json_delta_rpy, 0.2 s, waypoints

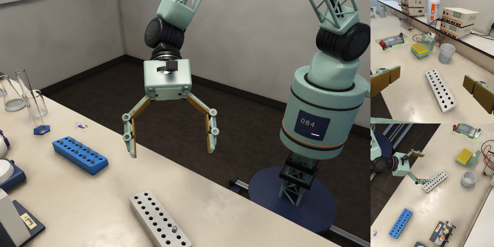R 844 -195 1093, 61 54 -58, 67 -74 0, 176. Camera 1232 118 1537, -66 -47 -58, -58 81 0

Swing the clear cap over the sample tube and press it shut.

{"done": true}
